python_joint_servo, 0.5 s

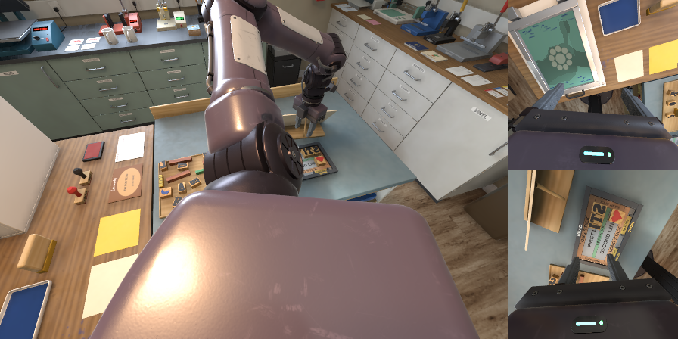R joints -36 115 -110 90 60 20 64, -77 -667 1043, 0 0 -100, -67 74 0, 51. L joints 121 18 -115 90 -75 29 159, 507 70 1172, 0 0 -100, 0 -100 0, 110. Torso joints 857. Base. Head -85 53. Camera 60 -77 1560, 5 -59 -80, -100 -9 0
right.servo_j([-0.634, 2.012, -1.928, 1.564, 1.045, 0.349, 1.121])
right.gripper.move(0.051)
left.servo_j([2.108, 0.310, -2.007, 1.570, -1.315, 0.508, 2.784])
left.gripper.move(0.110)
torso.move(0.857)
base.move(0.000, 0.000, 0.000)
head.move(-1.482, 0.930)

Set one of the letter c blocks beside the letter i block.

right.servo_j([-0.807, 2.247, -1.579, 1.620, 0.930, 0.415, 0.861])
left.servo_j([2.109, 0.313, -2.005, 1.575, -1.316, 0.508, 2.786])
head.move(-1.480, 0.930)
